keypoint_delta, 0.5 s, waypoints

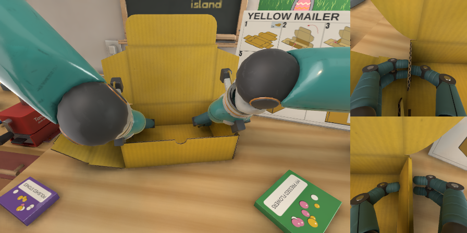R 107 246 367, -3 73 68, 99 -9 14, 24, tips 0 -25 128, 12 16 129, -12 16 129. L -110 247 350, -8 62 78, 99 0 10, 0, tips 0 8 129, 12 -6 130, -12 -7 130. Base. Head 0 32. Camera 267, 0 53 85, 100 0 0

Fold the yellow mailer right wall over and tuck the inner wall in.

R503502502527499503481502496t500512497i500493498m500493498 L500508498497495503497495503t500486490i500513491m500511493 B500500500
